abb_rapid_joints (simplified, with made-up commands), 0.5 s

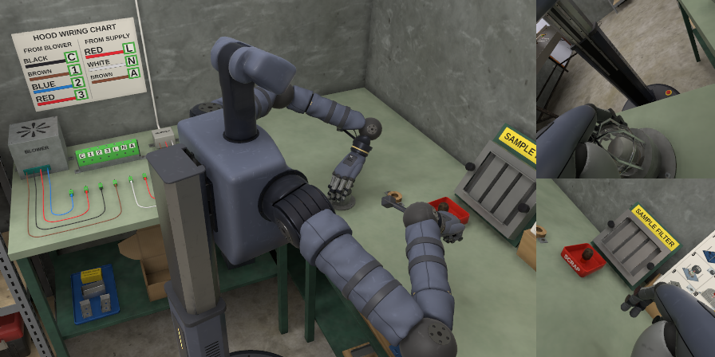R joints 16 73 -24 138 41 -61 48, 452 -262 1021, 19 4 -98, 96 20 19, 70, tips 15 4 124, 24 89 126, 6 89 125, -10 40 66, -21 39 60. L joints 83 28 -107 70 121 -92 -129, 487 171 904, -1 0 -100, 97 23 0, 83, tips 15 2 124, 21 -96 126, 4 -96 126, -13 -96 122, -27 -95 107. Torso joints 751. Base. Camera -384 -891 1911, 40 71 -57, 86 -51 -3
T_ROB_R: MoveAbsJ [15.9,73.5,-23.6,138.0,40.7,-61.5,47.6], v10, fine, tool0;
T_ROB_R: g_MoveTo 70.1;
T_ROB_R: Set_thumb [15.1,3.9,124.4];
T_ROB_R: Set_index [24.1,89.0,125.5];
T_ROB_R: Set_middle [5.9,89.0,125.2];
T_ROB_R: Set_ring [-9.7,40.1,65.8];
T_ROB_R: Set_little [-21.1,39.0,59.5];
T_ROB_L: MoveAbsJ [83.1,28.0,-106.9,70.3,121.1,-91.7,-128.6], v10, fine, tool0;
T_ROB_L: g_MoveTo 83.4;
T_ROB_L: Set_thumb [15.2,2.1,124.1];
T_ROB_L: Set_index [20.9,-96.2,125.6];
T_ROB_L: Set_middle [3.8,-96.3,125.7];
T_ROB_L: Set_ring [-12.8,-96.1,121.8];
T_ROB_L: Set_little [-27.3,-95.0,107.0];
Set_torso [751.5];
Set_base [0.0,0.0,0.0];

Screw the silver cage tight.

T_ROB_R: MoveAbsJ [16.3,73.6,-23.5,138.1,41.2,-61.7,47.6], v10, fine, tool0;
T_ROB_R: g_MoveTo 69.7;
T_ROB_R: Set_thumb [15.1,4.0,124.5];
T_ROB_R: Set_index [24.0,88.7,125.5];
T_ROB_R: Set_middle [5.8,88.8,125.1];
T_ROB_R: Set_ring [-9.8,40.3,65.3];
T_ROB_R: Set_little [-20.8,39.0,59.6];
T_ROB_L: MoveAbsJ [83.7,47.1,-107.3,89.5,125.3,-55.6,-80.9], v200, fine, tool0;
T_ROB_L: g_MoveTo 83.7;
T_ROB_L: Set_thumb [15.1,2.1,124.1];
T_ROB_L: Set_index [20.7,-96.3,125.5];
T_ROB_L: Set_middle [3.8,-96.1,125.7];
T_ROB_L: Set_ring [-12.8,-96.2,121.8];
T_ROB_L: Set_little [-27.6,-96.7,106.7];
Set_torso [749.0];
